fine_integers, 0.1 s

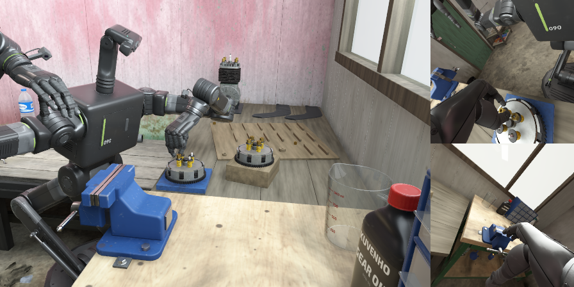R 329 -378 303, 35 0 -94, 94 1 35, 96, tips 15 -12 123, 21 106 124, 4 106 125, -13 107 122, -28 104 102. L 417 -22 109, 0 0 -100, 39 92 0, 4, tips 17 -33 124, 16 -60 126, 7 -45 63, -10 -43 56, -22 -42 51. Base. Camera 1056 -906 541, -46 82 -34, 87 50 2
32928,-37775,30277,20240,20352,3610,9600,1495,-1204,12306,2111,10565,12424,395,10633,12532,-1254,10668,12163,-2815,10435,10223,41666,-2169,10893,6253,30773,-26,435,1659,-3299,12415,1589,-5952,12558,650,-4516,6312,-1036,-4285,5589,-2215,-4202,5062,0,0,0

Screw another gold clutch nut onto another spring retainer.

32913,-37719,30303,20236,20350,3602,9600,1492,-1200,12307,2112,10562,12425,393,10631,12533,-1256,10666,12164,-2816,10434,10224,41837,-3573,10897,6242,30776,-32,743,1694,-3186,12426,1530,-6224,12526,650,-4566,6612,-1036,-4185,5739,-2215,-4102,5162,6,-2,-3
